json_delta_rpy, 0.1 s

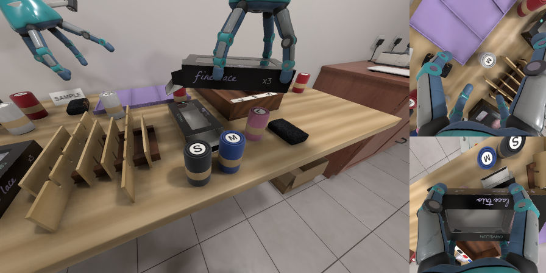R 440 -60 160, 1 2 -100, 71 70 3, 126, tips 0 -72 122, 72 0 122, 0 72 122, -72 0 122. L 516 334 141, 12 -20 -97, 35 -91 23, 105, tips 0 97 106, 63 0 123, 0 -22 123, -63 0 123. Base. Camera 163 3 214, 78 3 -62, 4 -100 0

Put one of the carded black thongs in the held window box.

{"right": {"grip": 0.93}, "left": {"position": {"x": 6.8, "y": 20.5, "z": -5.1}, "rotation": {"roll": 0.1, "pitch": 0.0, "yaw": 2.2}}}
